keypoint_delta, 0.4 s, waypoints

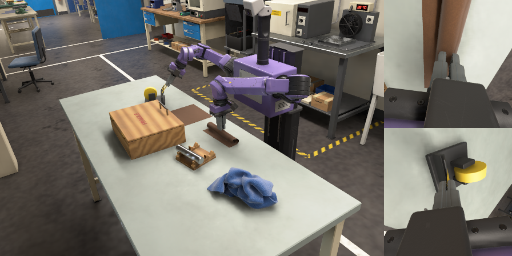R -191 642 1720, -60 79 -6, -79 -61 -7, 1. L 87 719 1291, 1 100 0, 87 -1 50, 8. Base. Camera 1644, -4 48 87, 100 8 0

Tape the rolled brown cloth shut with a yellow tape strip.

R501499500495498499503504500 L492501495504501502496501498 B500500500
